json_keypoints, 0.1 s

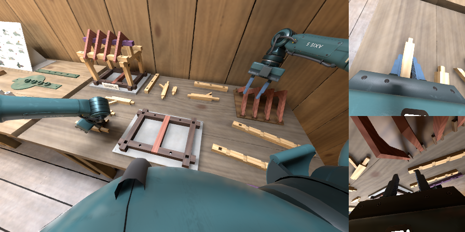R 423 -465 122, -24 33 -91, -81 -58 0, 44. L 525 280 17, 36 61 -71, 86 -51 0, 23. Base. Head -15 48. Camera 105 -21 442, 65 -17 -74, -26 -97 0
{"right": {"points": [451.9, -505.4, 231.2, 449.3, -446.9, 121.7, 397.2, -483.9, 121.8]}, "left": {"points": [481.5, 206.7, 102.2, 543.7, 268.5, 17.5, 506.3, 290.6, 17.3]}, "base": [0.0, 0.0, 0.000], "head": [-0.263, 0.838]}

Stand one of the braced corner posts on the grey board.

{"right": {"points": [451.9, -505.3, 231.2, 449.3, -446.7, 121.7, 397.2, -483.8, 121.8]}, "left": {"points": [481.3, 206.5, 103.7, 533.5, 274.4, 19.0, 516.1, 284.7, 19.0]}, "head": [-0.261, 0.837]}
